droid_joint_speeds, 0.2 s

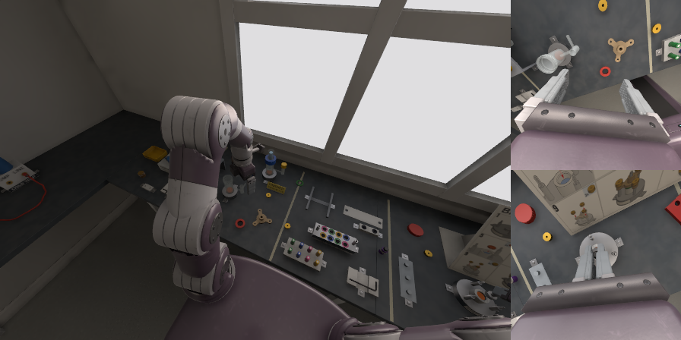R joints 60 52 9 78 50 27 94, 412 -642 114, 48 -14 -86, -27 -96 1, 9. L joints 12 11 16 111 0 42 135, 392 258 222, -1 0 -100, -54 -84 0, 94. Torso joints 780. Base. Camera 13 30 794, 60 28 -75, 42 -91 0

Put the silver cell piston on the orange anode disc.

[0.01, 0.07, 0.04, -0.06, 0.10, -0.03, -0.09, 0.92, -0.01, 0.00, 0.00, 0.00, 0.00, 0.00, 0.01, 0.00, 0.000, 0.000, 0.000, 0.00]
